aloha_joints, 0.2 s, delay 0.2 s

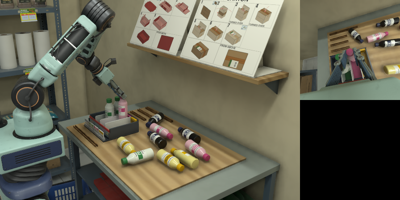R joints 21 44 70 126 -103 58 112, 513 222 195, 62 0 -78, 0 -100 0, 25. Torso joints 437. Base. Camera -231 -1136 726, 53 78 -34, 83 -56 -1
[0.371, 0.760, 1.226, 2.202, -1.791, 1.006, 1.960, 0.18, 0.437, 0.000, 0.000, 0.000]

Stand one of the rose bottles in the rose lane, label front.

[0.335, 0.824, 1.175, 2.211, -1.877, 1.027, 2.018, 0.00, 0.436, 0.000, 0.000, 0.000]
